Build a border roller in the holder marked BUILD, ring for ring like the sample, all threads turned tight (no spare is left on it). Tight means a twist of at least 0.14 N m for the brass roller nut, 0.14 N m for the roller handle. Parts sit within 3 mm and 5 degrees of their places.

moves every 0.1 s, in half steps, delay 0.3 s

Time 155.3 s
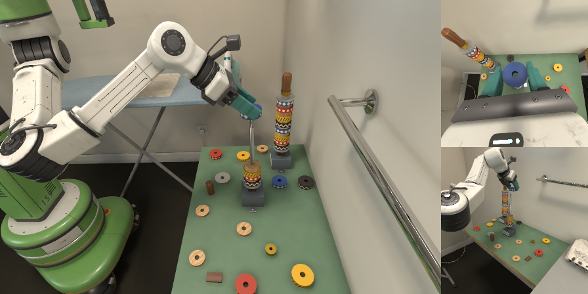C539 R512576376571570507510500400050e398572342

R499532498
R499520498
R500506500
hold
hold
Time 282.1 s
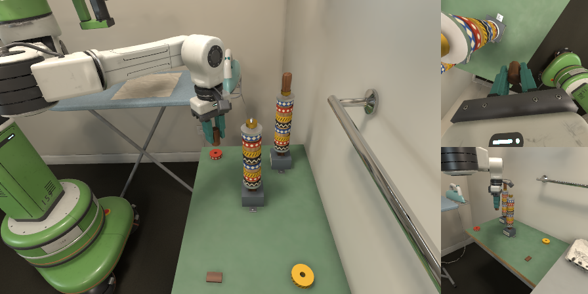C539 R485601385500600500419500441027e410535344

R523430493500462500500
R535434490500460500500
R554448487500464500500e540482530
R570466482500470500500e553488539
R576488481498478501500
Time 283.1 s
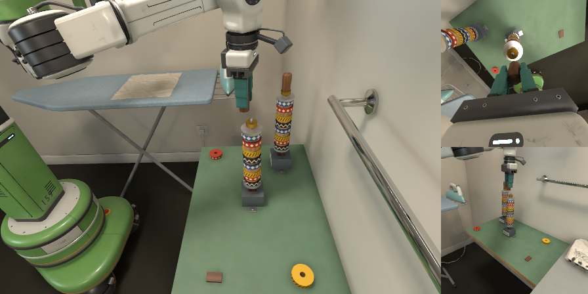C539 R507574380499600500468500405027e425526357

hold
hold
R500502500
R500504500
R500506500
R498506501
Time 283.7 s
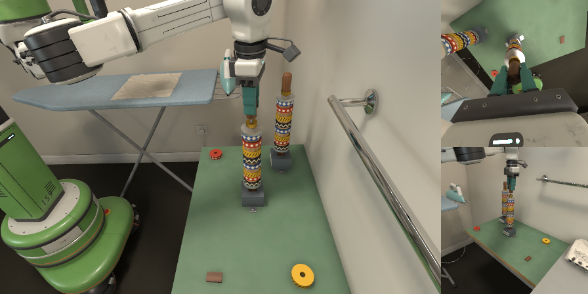C539 R510578379500600500470500405027e427529357

R498508501
R500510500
hold
hold
hold
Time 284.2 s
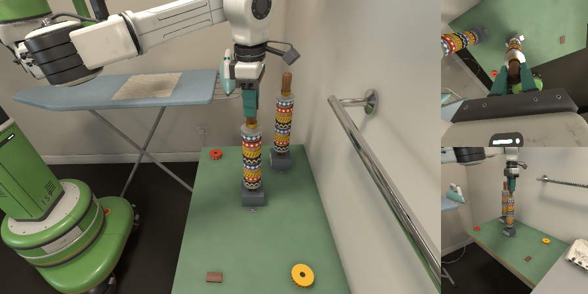C539 R510580379500600500470500405027e427530357

R498502501500544500500e498488501
R498502501500590500500
R500502500500608500500e499486502
R500502500501608502500
R500502500500610500500e501486504
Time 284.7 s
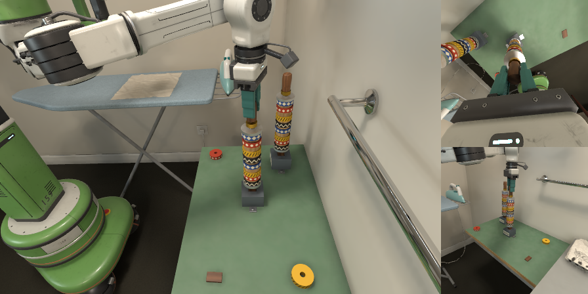C539 R510581379500600500459500409027e427529357

R498502501500610500500
R500502500500610500500e499482504
R500502500500610500500
R500502500500610500500e500480506
R500502500500610500500
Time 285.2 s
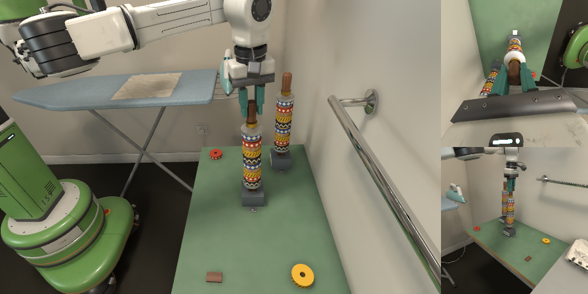C539 R510581379500600500401500484027e426526357

R500502500500610500500e500482506
R500502500500608500500
R500502500500608500500e498480507
R501502502500610500500
R501502502500610500500e496480507
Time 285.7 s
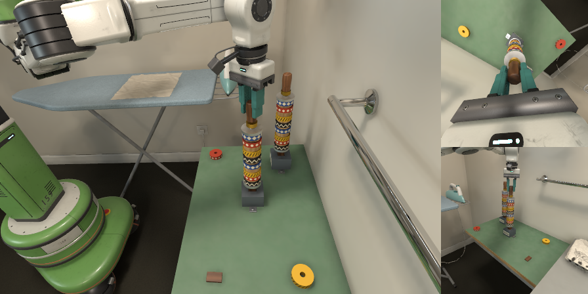C539 R510581379500600500441500581027e426521359

R500502500500608500500
R500502500500608500500e500500500
R500502500499610498500
R500502500499610498500
R500502500500610500500e499504498
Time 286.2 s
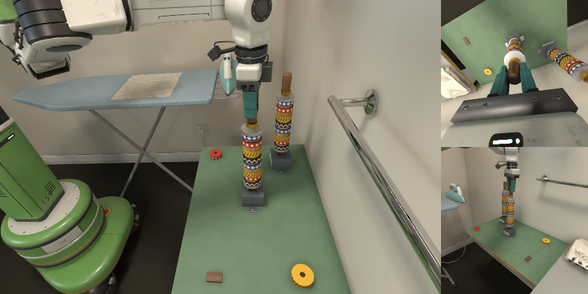C539 R510581379499600500536500593027e426516361

R500502500500608500500
R500502500500608500500
R500502500500610500500e499504498
R500502500500610500500
R500502500500610500500
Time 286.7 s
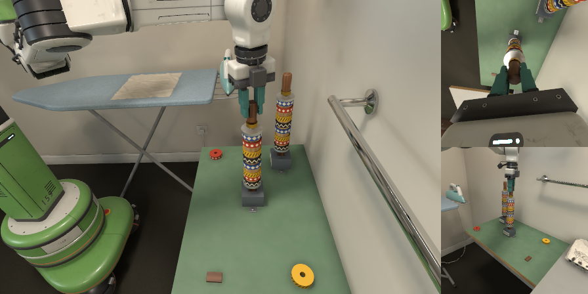C539 R510581379500600500598500521027e426516361

R500502500500602500511
R500502500500564500500e500488506
R500502500500524500500
hold
hold
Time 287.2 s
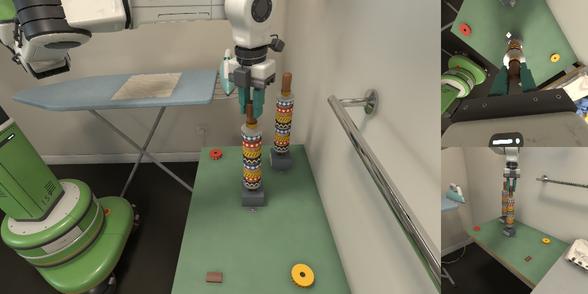C539 R510581379500600500574500433027e426515361

hold
R498498501499492498500
R498500501499454498500
R500500500500412500500e500516492
R501500502500392500500
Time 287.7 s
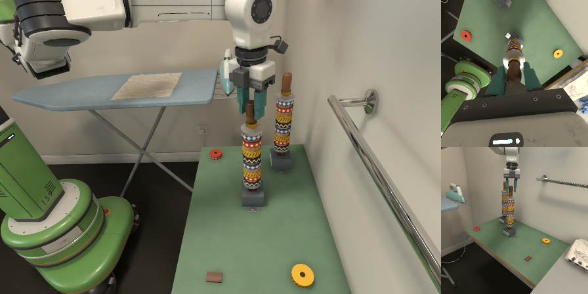C539 R510581379500600500571501430038e426514362

R501498502500388500500
R500500500500386500500e502522493
R500500500500386500500
R498498499500386500500e503516495
R500498500500386500500
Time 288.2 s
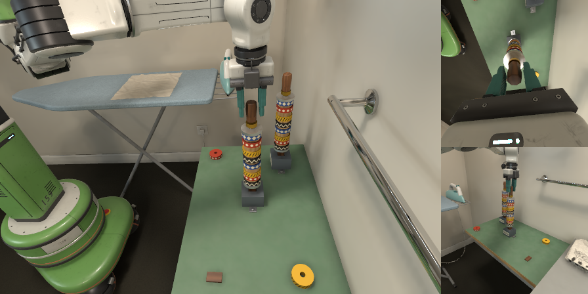C539 R510581379500600500600500505038e426519360

R500500500500388500500
R500500500500388500500e501516496
R498500501500386500500
R500498500500386500500e499510498
R500500500500388500500
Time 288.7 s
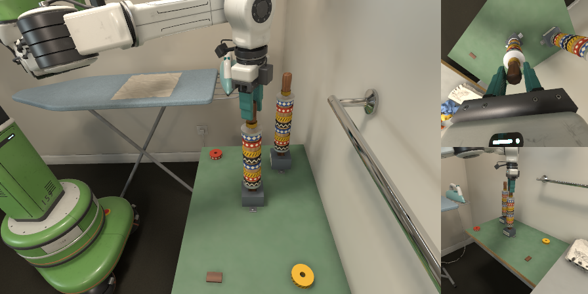C539 R510581379500600500546500589038e426524358

R500498500500388500500
R500500500500386500500e499512498
R500500500500386500500
R498500501499386498500
R500500500499386498500e499512496
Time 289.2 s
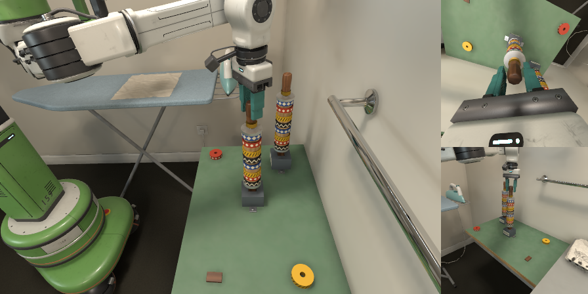C539 R510581379500600500448499585038e427528357

R500500500498388501500
R500498500498388501500e500508500
R500500500500386500500
R499498498500386500500e499510498
R500500500500386500500
